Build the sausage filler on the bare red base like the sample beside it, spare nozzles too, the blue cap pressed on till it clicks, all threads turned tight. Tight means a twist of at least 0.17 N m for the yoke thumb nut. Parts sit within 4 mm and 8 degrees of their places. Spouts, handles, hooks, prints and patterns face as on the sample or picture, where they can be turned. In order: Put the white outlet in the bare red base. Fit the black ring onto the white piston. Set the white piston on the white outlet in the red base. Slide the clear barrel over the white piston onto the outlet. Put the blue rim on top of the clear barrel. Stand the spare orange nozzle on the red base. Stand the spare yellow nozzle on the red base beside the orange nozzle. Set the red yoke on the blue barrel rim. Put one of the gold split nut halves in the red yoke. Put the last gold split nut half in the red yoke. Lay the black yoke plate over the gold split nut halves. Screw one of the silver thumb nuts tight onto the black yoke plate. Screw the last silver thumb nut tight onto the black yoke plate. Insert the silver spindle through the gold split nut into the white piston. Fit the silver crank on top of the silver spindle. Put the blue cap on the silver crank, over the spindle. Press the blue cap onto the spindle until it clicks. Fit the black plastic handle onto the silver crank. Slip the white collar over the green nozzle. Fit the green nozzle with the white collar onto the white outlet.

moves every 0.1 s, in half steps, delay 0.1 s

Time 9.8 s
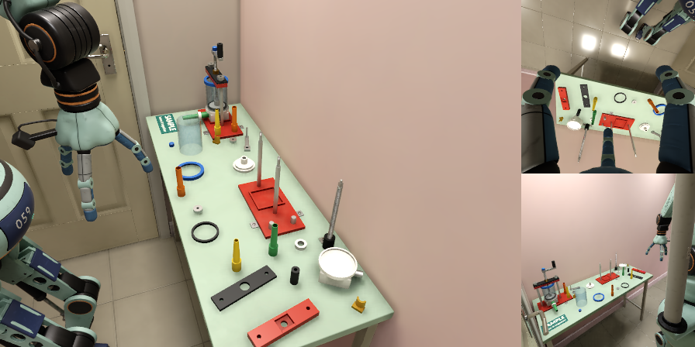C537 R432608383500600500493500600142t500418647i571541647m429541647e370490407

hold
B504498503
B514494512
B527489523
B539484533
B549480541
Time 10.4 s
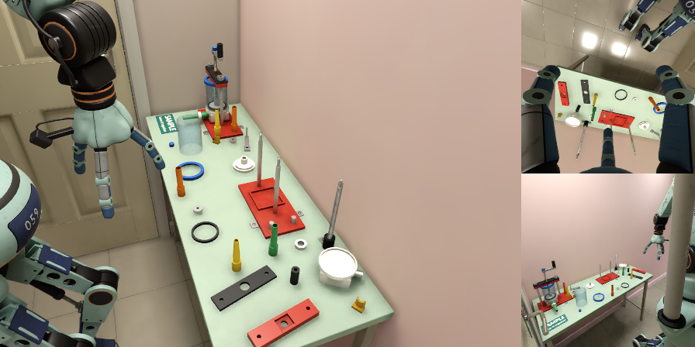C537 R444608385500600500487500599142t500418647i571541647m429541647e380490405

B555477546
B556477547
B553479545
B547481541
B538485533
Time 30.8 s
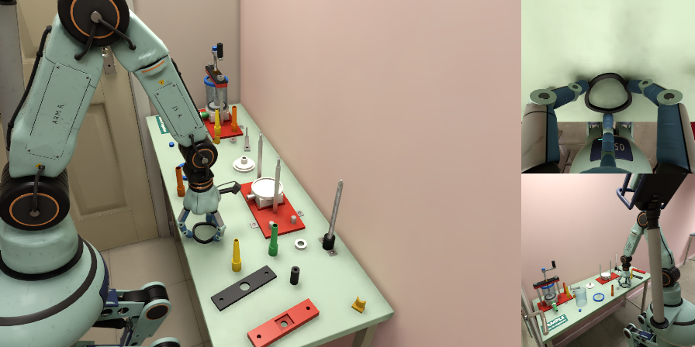C537 R468685429500600500483500402065t500459646i535520647m465520647e433544414

R500486502
R505474525500490500500
R510464554500476500500t500498500i502501500m498501500
R513458579500464500500
R513462581500464502500
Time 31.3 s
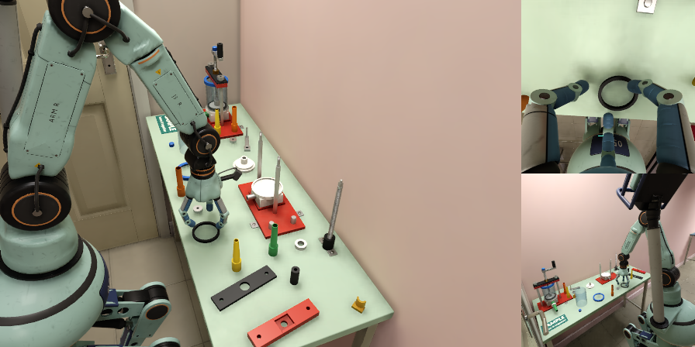C537 R470678439501600499498500400066t500459646i536521647m464521647e429542415

R509480548500480502500
R504496515502494500500
hold
hold
R499500494500500500500t500494500i505503500m495503500
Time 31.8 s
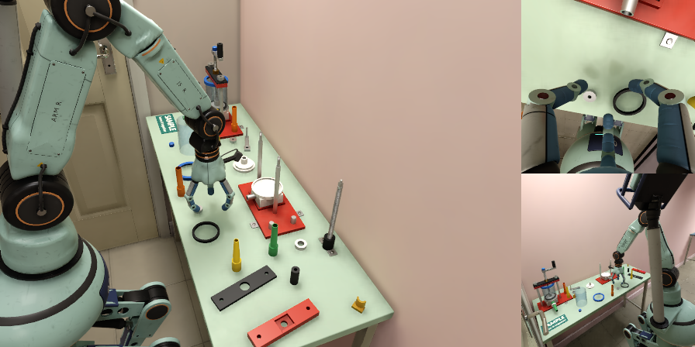C537 R471675446500600500508500400068t500458646i536521647m464521646e428542416

R498502484
R495508461m496502500
R492514442
R491520436500498500500
R492524440
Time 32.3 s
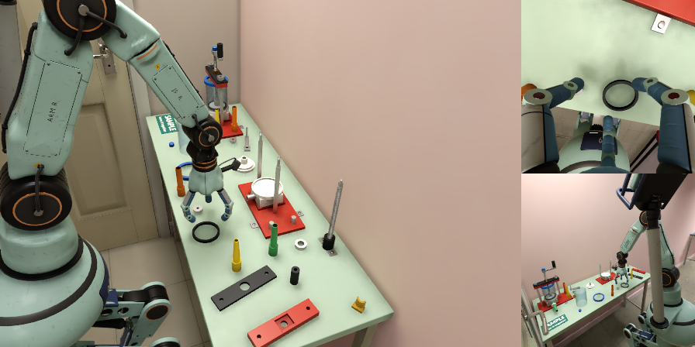C537 R469678434500600500508500400078t500452646i541524647m459524647e428541413

R495522461
R496516483
R499508496
hold
hold
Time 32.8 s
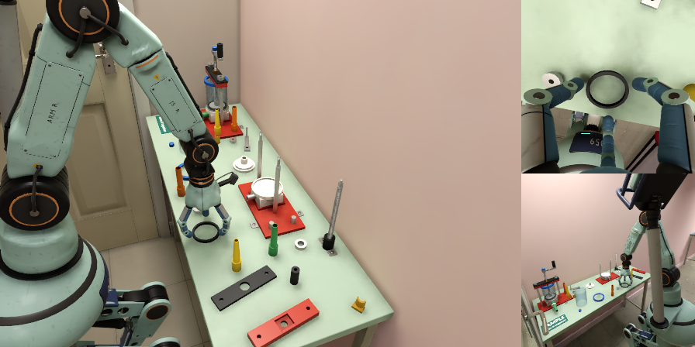C537 R469681429500600500509500400079t500452646i541524646m459524647e430542413

hold
R500502502
hold
R500506502
R500508502
R500510500
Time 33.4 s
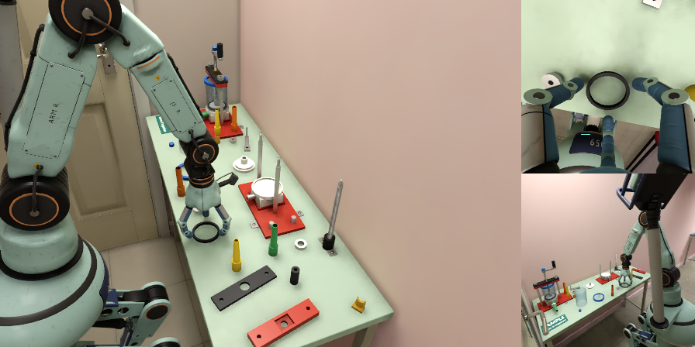C537 R469683430500600500509500400079t500452646i541524646m459524647e431543413

R498510500
R498510500
R500510500
R502510500
R500510500
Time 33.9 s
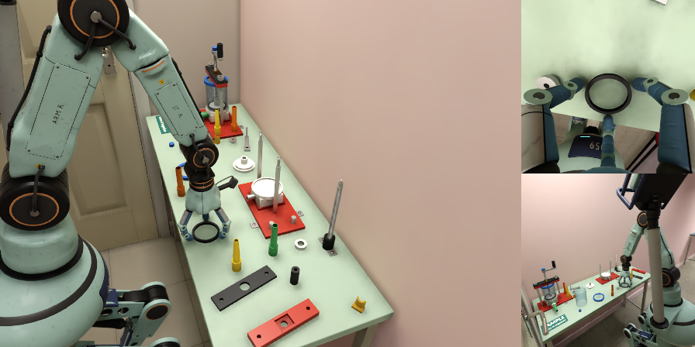C537 R469685429500600500509500400079t500452646i541524646m459524646e434544414

R500500500
hold
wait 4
Rt500502500i498499500m502499500
Rt500505500i496498500m504498500
hold
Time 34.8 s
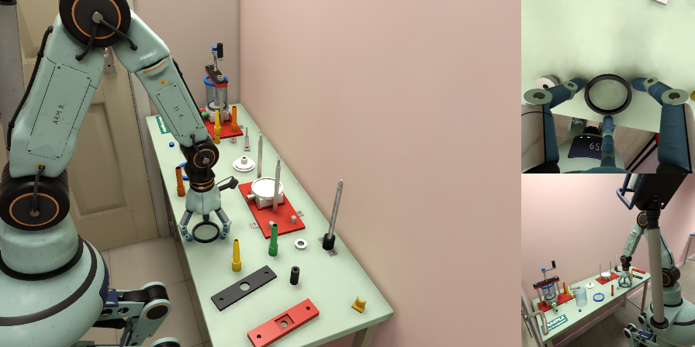C537 R469685429500600500509500400076t500454646i540523646m460523646e434544414

Rt500505500i496497500m504498500
Rt500502500i497498500
Rt500503500i495497500m505497500
Rt500503499
Rt500504499i496498499m505497499
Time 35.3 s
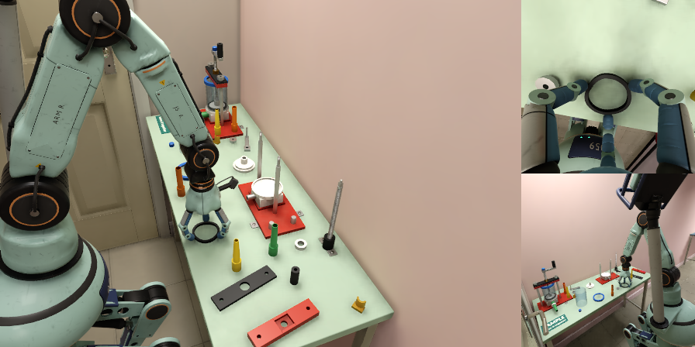C537 R469685429500600500509500400066t500459646i535520647m464521646e434544414

Ri496498499m504497499
Rt500502500m503498499
Ri499499500m501500500
hold
R500494500t500500501m500501501
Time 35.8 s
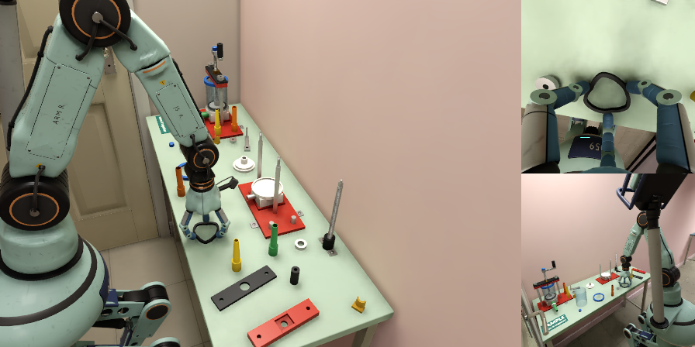C537 R469685429500600500509500400061t500461646i534519646m466519646e434544414

R500486500i501500500
R503476521500492500500
R509466550500482500500
R513460577500474500500t500498500i501501501m498500500
R515458593500468500500
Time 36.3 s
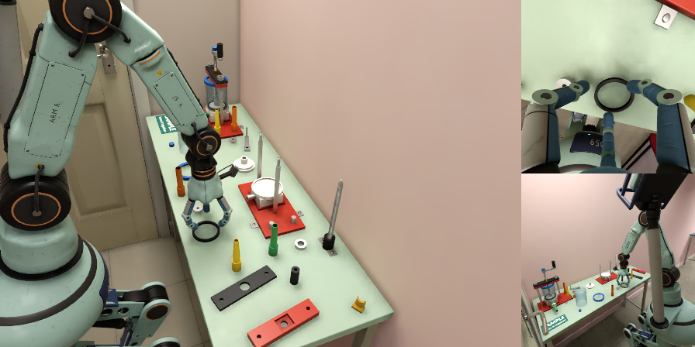C537 R470678439500600500520500402063t500461647i535519646m466520647e429542415

R512470572500474500500i501501500
R506488531
hold
hold
R499500492500500500500t500494500i506504500m494504500
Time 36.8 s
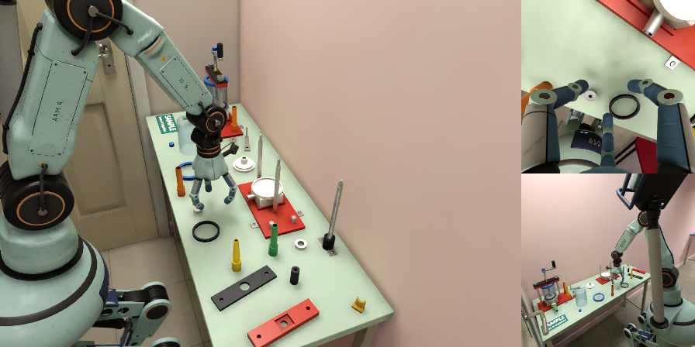C537 R472674448500600500531500405066t500459647i535520646m464520647e429542417

R497502481
R492510458500498500500
R489518436500496500500
R488524428t500499500
R490526432500498500500
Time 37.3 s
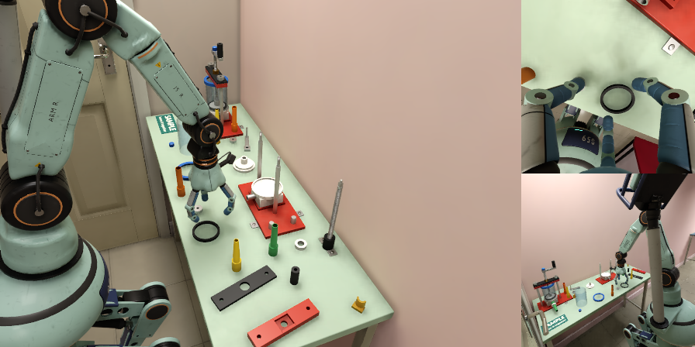C537 R470677436500600500533500406078t500453647i541524646m459524647e428541414

R492524454500498500500
R495518479
R499510494
hold
hold
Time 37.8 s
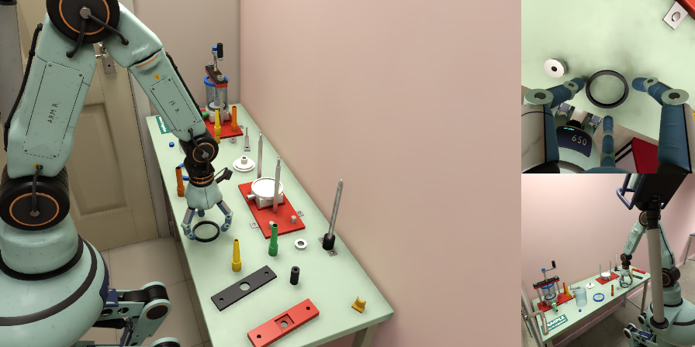C537 R469681430500600500534500406079t500453647i541524646m459524647e430542413

hold
R500500502
R500502502
R499504504
R499506504
R500508502
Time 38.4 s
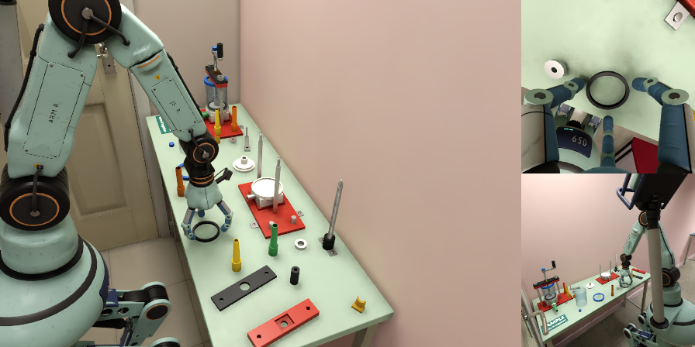C537 R469682430500600500534500406079t500453647i541524646m459524647e431543414

R500510500
R500510498
R500510500
R500510500
R500512500
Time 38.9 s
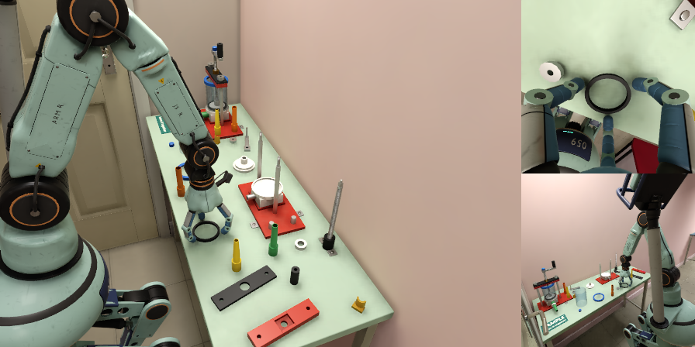C537 R469685430500600500534500406079t500453647i541524646m459524647e433544415

R500510500
R500500500
hold
R500500500
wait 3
Rt500505500i496497500m504497500
hold
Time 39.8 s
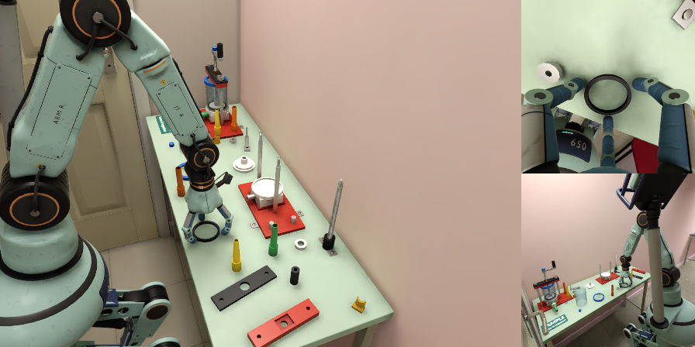C537 R469685430500600500534500406079t500453647i541524646m459524646e434544415

R500502500t500501500i499500500m501500500
Rt500501500i498499500m502499500
Rt500502500i498499500m503499500
hold
hold
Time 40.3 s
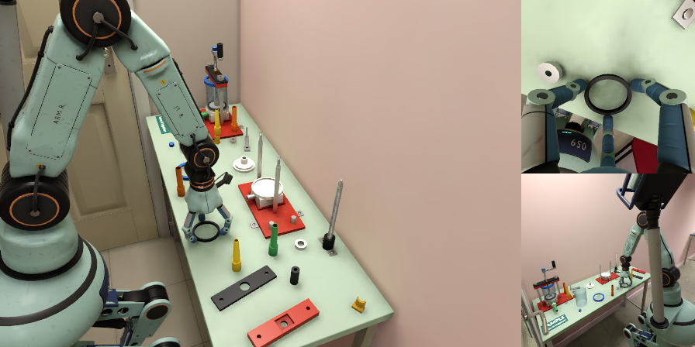C537 R469685430500600500534500406071t500457647i538522646m461522646e434544415

Ri498499500
hold
hold
R500498500
R500496500m502499500
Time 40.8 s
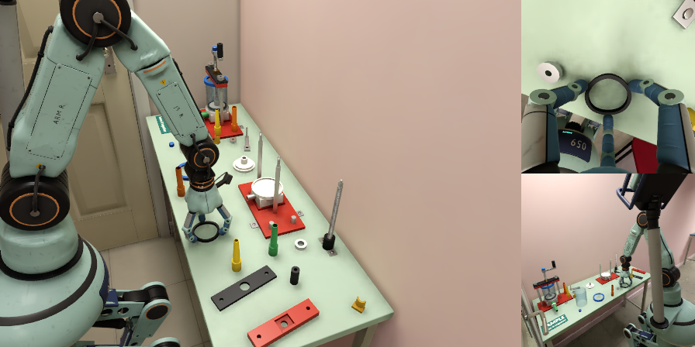C537 R469685430500600500534500406069t500458647i536521647m462522646e433544415

R500494500
R500492500
R500492500
R500492500t500499500i501501500m499500500
R500490500
